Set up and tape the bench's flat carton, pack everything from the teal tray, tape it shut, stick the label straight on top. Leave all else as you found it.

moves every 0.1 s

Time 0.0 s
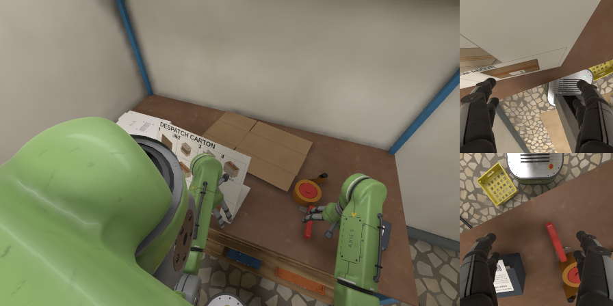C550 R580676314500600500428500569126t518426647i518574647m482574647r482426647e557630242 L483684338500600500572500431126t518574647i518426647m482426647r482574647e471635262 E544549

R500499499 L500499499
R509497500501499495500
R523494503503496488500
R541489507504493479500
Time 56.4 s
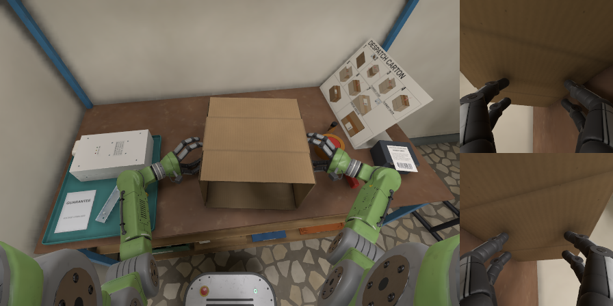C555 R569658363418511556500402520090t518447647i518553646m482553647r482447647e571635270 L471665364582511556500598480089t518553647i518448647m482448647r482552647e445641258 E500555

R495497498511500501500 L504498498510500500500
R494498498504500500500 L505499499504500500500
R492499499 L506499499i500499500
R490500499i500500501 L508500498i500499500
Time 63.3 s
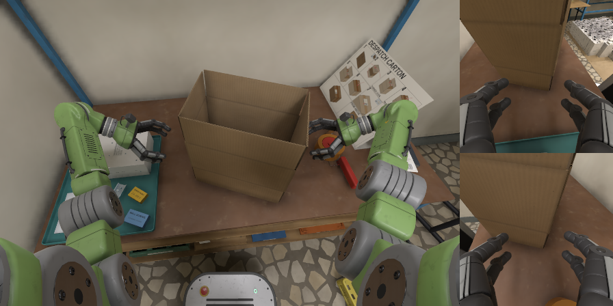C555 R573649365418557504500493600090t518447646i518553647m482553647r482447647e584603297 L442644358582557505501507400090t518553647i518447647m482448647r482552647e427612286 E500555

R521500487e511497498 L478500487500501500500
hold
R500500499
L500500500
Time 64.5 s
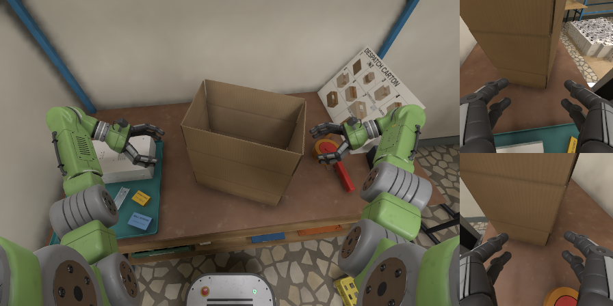C555 R578651362418557504499493600090t518447646i518553647m482553647r482447647e586604297 L437645355582557504500507400090t518553647i518447647m482448647r482552647e424610286 E500555

hold
hold
hold
B498503494
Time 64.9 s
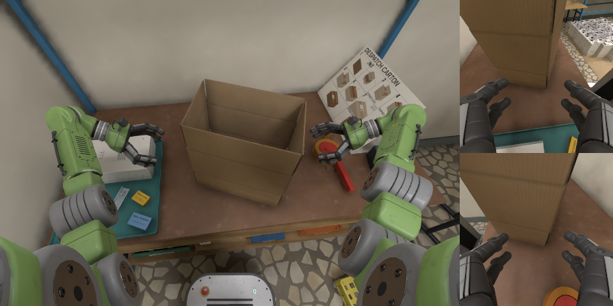C555 R578651362418557504499493600090t518447646i518553647m482553647r482447647e586604297 L437645355582557504500507400090t518553647i518447647m482448647r482552647e424610286 E500555

B492510480
B486520461
B481529446
B478533439
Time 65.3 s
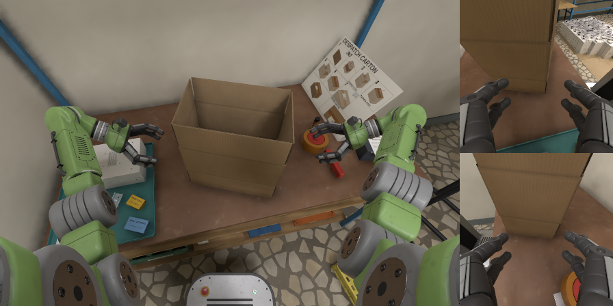C556 R577651362418557503499493600090t518447646i518553647m482553647r482447647e585603295 L436645354582557504500507400090t518553647i518447647m482448647r482552647e423609284 E500555

B479531442
B483524453
B489515471
hold
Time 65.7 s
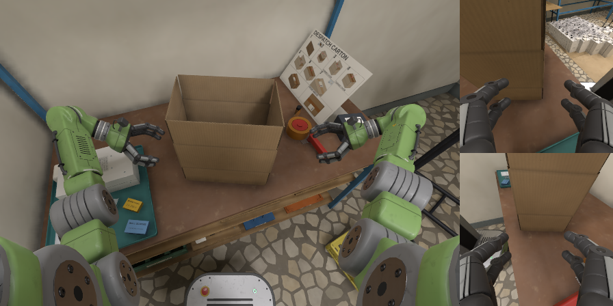C555 R579650363418557504500493600090t518447646i518553647m482553647r482447647e588604299 L437645356582557504500507400090t518553647i518447647m482448647r482552647e426610288 E500555

hold
hold
hold
hold
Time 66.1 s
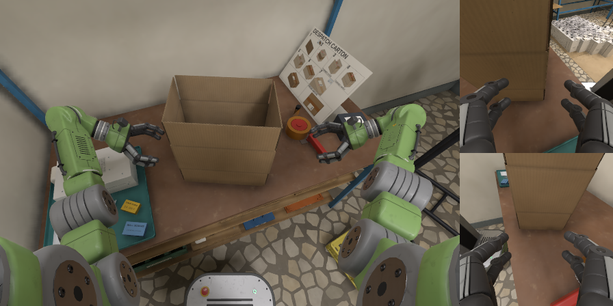C556 R578651362418557504499493600090t518447646i518553647m482553647r482447647e586603296 L436645355582557504500507400090t518553647i518447647m482448647r482552647e424610285 E500555

hold
hold
hold
hold
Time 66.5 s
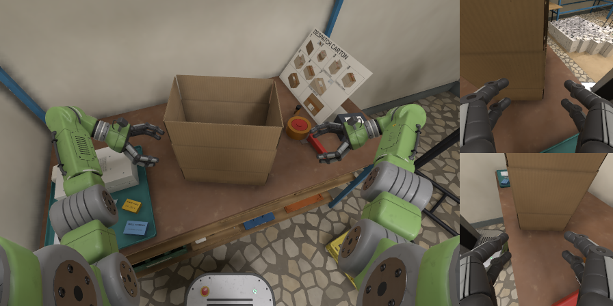C555 R578651362418557504499493600090t518447646i518553647m482553647r482447647e587604297 L437645355582557504500507400090t518553647i518447647m482448647r482552647e424610286 E500555

hold
R491494501500500502500 L488491498
R481488503499500504500 L475482497
R469482506498501505500 L462472498
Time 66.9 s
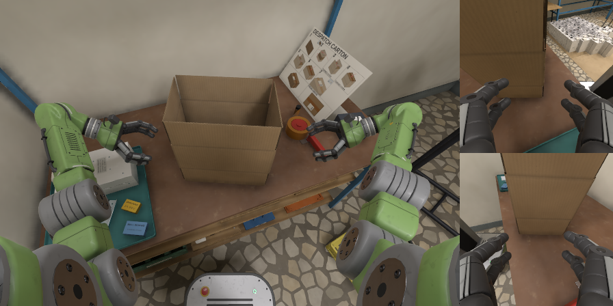C555 R573648364416554503500494600090t518447646i518553647m482553647r482447647e585603297 L430641355582557504500507400090t518553647i518447647m482448647r482552647e421605287 E500555

R463479508498501506500 L462471501500500499500
R459478509498501508500 L488477516498501495500
R460478509498501509500 L522488532496502491500
R461478509498500509500 L544495542496502489500
